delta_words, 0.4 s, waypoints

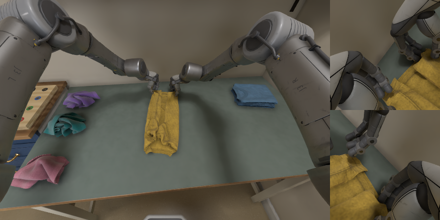R 60 536 663, -2 100 3, -39 -3 92, 22, tips 15 32 134, 25 70 135, 7 70 135, -11 70 132. L -65 504 648, 2 100 4, -39 4 -92, 22, tips 15 -32 134, 25 -70 135, 7 -70 135, -12 -70 131. Base. Head 0 46. Camera 1342, 0 72 69, 100 0 0

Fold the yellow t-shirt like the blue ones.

R right 1 up 8 near 2 ccw 1 open 5t499497500i500503500m500503500r500503500 L left 2 up 3 near 1 cw 1 open 5t499504500i500497500m500496500r500497500 B500500500 E501498
